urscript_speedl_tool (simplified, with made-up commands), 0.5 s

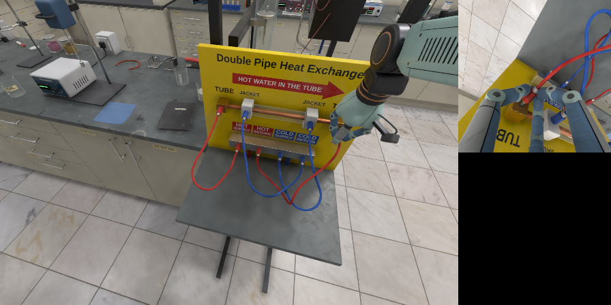R 299 385 397, 4 98 20, -98 0 19, 9, tips 0 -16 146, 8 8 143, -4 10 142. Base. Head 14 49. Camera 1544, 0 75 66, 100 0 0

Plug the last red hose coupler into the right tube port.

speedl(in_tool([-0.015, 0.000, 0.001, 0.00, 0.00, 0.00]), a=5)
rq_move(240)
set_thumb([0.000, 0.012, -0.010])
set_index([-0.016, -0.009, -0.014])
set_middle([0.013, -0.008, -0.013])
set_base([0.000, 0.000, 0.000])
set_head([0.00, 0.00])
